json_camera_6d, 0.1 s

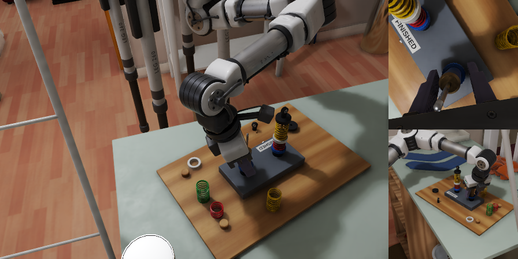R 112 71 711, 43 58 69, 19 69 -70, 41. Base. Camera 624, -8 -70 -71
{"arm": {"position": [0.112, 0.071, 0.711], "rotation": [0.883, -0.431, -0.187, 0.188, 0.688, -0.701], "gripper": 0.041}, "base": [0.000, 0.000, 0.000]}

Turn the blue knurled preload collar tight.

{"arm": {"position": [0.111, 0.071, 0.711], "rotation": [0.839, -0.539, -0.075, 0.355, 0.646, -0.676], "gripper": 0.025}, "base": [0.000, 0.000, 0.000]}
